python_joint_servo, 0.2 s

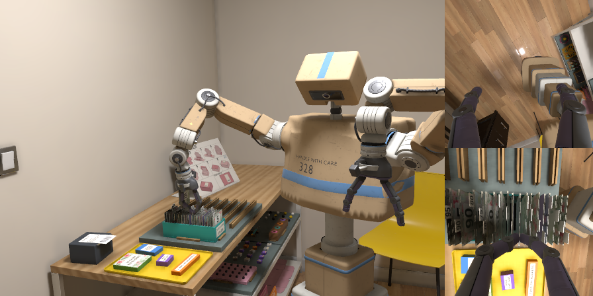R joints -43 134 17 105 -58 29 15, 311 -456 134, -20 -1 -98, -46 89 8, 0, tips 0 -5 145, 0 6 146. L joints 144 46 -109 129 -84 40 -101, 287 291 295, 0 0 -100, 0 -100 0, 126, tips 0 75 146, 0 -74 147. Torso joints 479. Base. Camera 1202 824 659, -63 -76 -18, -77 64 -5
right.servo_j([-0.742, 2.345, 0.296, 1.824, -1.007, 0.498, 0.261])
right.gripper.move(0.000)
right.move_thumb(0.000, -0.005, 0.145)
right.move_index(0.000, 0.006, 0.146)
left.servo_j([2.519, 0.801, -1.902, 2.255, -1.459, 0.703, -1.754])
left.gripper.move(0.126)
left.move_thumb(0.000, 0.075, 0.146)
left.move_index(0.000, -0.074, 0.147)
torso.move(0.479)
base.move(0.000, 0.000, 0.000)

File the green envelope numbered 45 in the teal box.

right.servo_j([-0.739, 2.343, 0.296, 1.829, -1.007, 0.494, 0.263])
right.move_thumb(0.000, 0.018, 0.130)
right.move_index(0.000, -0.029, 0.122)
